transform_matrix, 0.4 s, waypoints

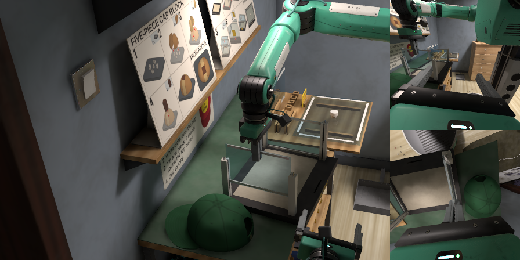R 529 82 999, 0 0 -100, 17 99 0, 3. L 300 330 1013, 0 -100 -5, -99 1 -16, 110. Base. Camera 250 1222 1810, 32 -79 -52, -94 -32 -9
right matrix: -0.986 0.170 -0.004 0.529 0.170 0.986 0.004 0.082 0.004 0.004 -1.000 0.999; gripper: 0.003
left matrix: -0.155 -0.988 0.001 0.300 -0.052 0.007 -0.999 0.330 0.986 -0.155 -0.052 1.013; gripper: 0.110
base: 0.000 0.000 0.000

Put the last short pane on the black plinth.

right matrix: -0.985 0.170 -0.006 0.529 0.170 0.985 0.002 0.082 0.006 0.001 -1.000 0.947; gripper: 0.000
left matrix: -0.155 -0.988 0.001 0.300 -0.052 0.007 -0.999 0.330 0.986 -0.155 -0.053 1.013
